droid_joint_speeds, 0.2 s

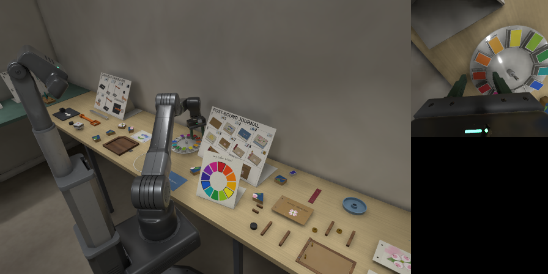R joints -48 75 32 0 73 151, 601 500 43, 0 0 -100, -97 24 0, 61. Torso joints 460. Base. Camera -181 -726 928, 48 70 -53, 80 -60 -7

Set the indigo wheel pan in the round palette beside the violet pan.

[-0.01, -0.25, -0.08, -0.06, 0.40, -0.55, 0.45, 0.000, 0.000, 0.000, 0.00]
